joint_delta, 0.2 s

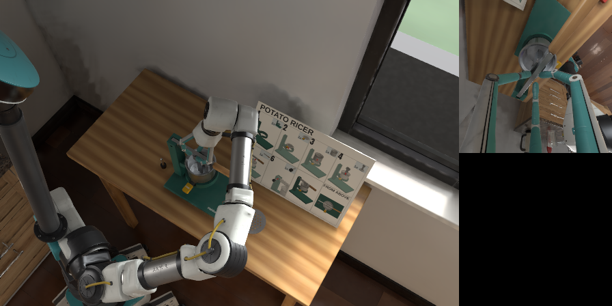R joints 138 32 -106 84 -43 93 29, 511 -20 245, -17 25 -95, -92 -38 6, 21, tips 0 -18 199, 13 8 198, -15 9 199. Torso joints 206. Base. Camera 204 -647 1500, 28 40 -88, 81 -59 -1

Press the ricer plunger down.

R499500499498499501498508t500500500i513503504m500500500 B500500500
